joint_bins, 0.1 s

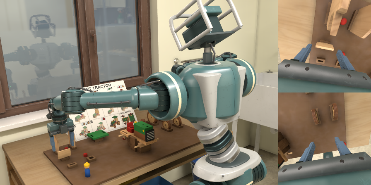R joints 99 49 -99 121 94 -84 72, 378 -170 164, 0 0 -100, 1 -100 0, 62. L joints 93 63 -110 75 96 -74 11, 496 460 84, 0 0 -100, 0 -100 0, 79. Torso joints 352. Base. Camera -710 852 640, 79 -55 -25, -58 -81 -4

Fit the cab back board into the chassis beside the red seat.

128 128 128 128 128 128 128 145 125 127 128 127 128 131 127 183 128 128 128 128
